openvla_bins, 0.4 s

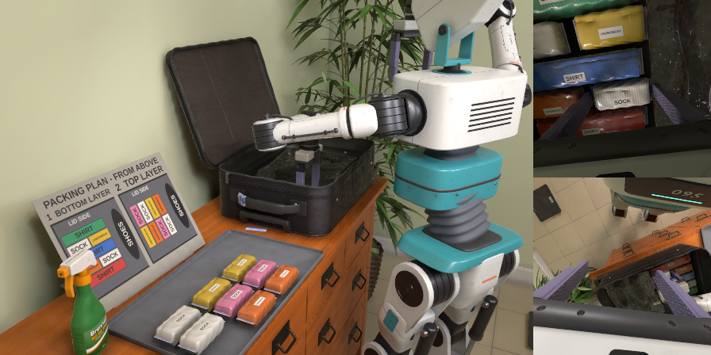R 445 -318 1529, 0 94 35, -86 18 -48, 128. L 140 59 1672, 0 94 35, 46 -31 83, 116. Base. Camera 687, 0 -94 -35

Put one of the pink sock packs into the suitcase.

128 128 128 128 128 128 255 128 107 120 128 128 128 251 128 128 128
